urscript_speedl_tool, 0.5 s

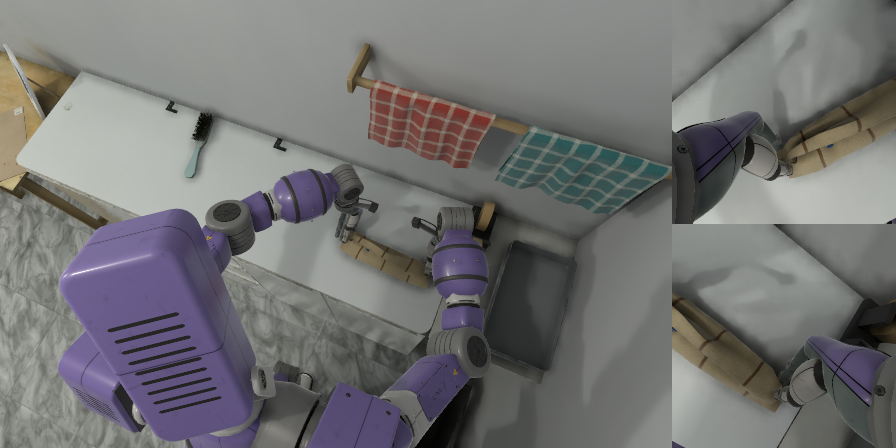R 152 1131 301, -29 71 -65, 28 71 65, 0, tips 15 40 125, 21 53 126, 4 48 125, -13 47 122. L -65 1132 396, -29 71 -65, -28 -71 -65, 0, tips 15 -41 125, 21 -54 126, 4 -47 126, -13 -47 122. Base. Camera 1965, -8 93 36, 100 8 0

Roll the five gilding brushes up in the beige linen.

speedl(in_tool([0.001, -0.009, 0.002, -0.08, 0.00, 0.00]), a=5) # right
rq_move(218) # right
set_thumb([-0.004, -0.052, 0.012]) # right
set_index([0.003, 0.050, 0.010]) # right
set_middle([0.000, 0.035, 0.004]) # right
set_ring([-0.001, 0.033, 0.000]) # right
speedl(in_tool([-0.001, 0.010, 0.002, 0.07, 0.00, 0.00]), a=5) # left
rq_move(217) # left
set_thumb([-0.002, 0.054, 0.010]) # left
set_index([0.002, -0.049, 0.008]) # left
set_middle([-0.002, -0.041, 0.005]) # left
set_ring([-0.001, -0.036, 0.001]) # left
set_base([0.000, 0.000, 0.000])
